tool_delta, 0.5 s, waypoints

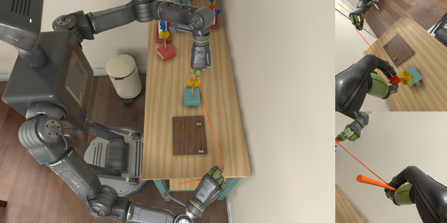R 117 884 229, 58 44 68, 29 -90 34, 0, tips 15 43 124, 23 49 125, 6 48 125, -10 43 56, -22 42 51. L 57 777 640, 1 94 34, 6 -34 94, 18, tips 15 -31 124, 24 -63 126, 6 -64 125, -10 -40 66, -21 -39 59. Base. Camera 1056, -7 87 48, 100 8 0

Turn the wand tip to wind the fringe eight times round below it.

R506503504500500500500t502515494i498492497m499493496r500500500l500500500 L497506502501538394482t501484495i499510498m499509497r500500497l500500497 B500500500
